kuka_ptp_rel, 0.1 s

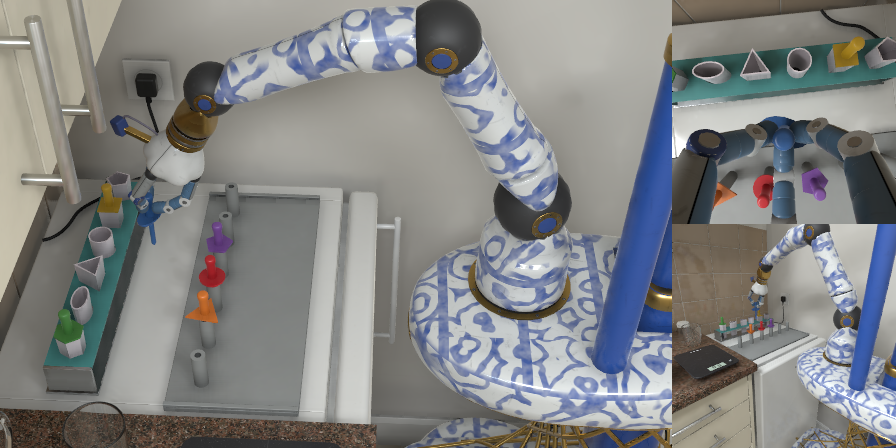R joints -19 22 -23 96 7 37 121, 630 -7 1051, 45 -7 -89, -54 -81 -21, 10, tips 0 -14 146, 12 7 146, -10 6 146. Torso joints 524. Base. Camera 278 1157 2091, 4 -74 -68, -100 -6 0

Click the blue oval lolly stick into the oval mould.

PTP_REL {A1 1.25, A2 2.27, A3 2.22, A4 -4.09, A5 1.37, A6 2.10, A7 -3.66}
GRIP(0.0)
